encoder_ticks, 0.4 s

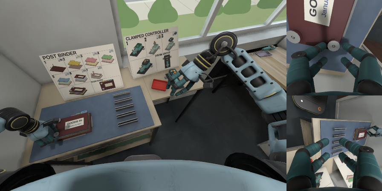R joints 45 53 -35 115 -77 96 124, 390 -145 275, -19 54 -82, -27 78 57, 19, tips 19 -18 131, 19 18 131, -19 18 131, -19 -18 131. L joints 13 106 -57 119 78 -48 53, 272 468 69, -4 7 -100, -89 -46 0, 31, tips 19 24 131, 19 -24 131, -19 -23 131, -19 23 131. Torso joints 823. Base. Camera 123 -2 651, 55 -3 -84, -5 -100 0
2555,2651,1648,3355,1168,3139,3460,19,19,-18,131,19,18,131,-19,18,131,-19,-18,131,2195,3255,1399,3407,2939,1497,2653,31,19,24,131,19,-24,131,-19,-23,131,-19,23,131,823,0,0,2048

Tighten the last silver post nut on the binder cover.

2555,2651,1648,3355,1168,3139,3460,19,19,-18,131,19,18,131,-19,18,131,-19,-18,131,2220,3249,1379,3404,3013,1482,3316,32,19,24,131,19,-24,131,-19,-23,131,-19,23,131,823,0,0,2048
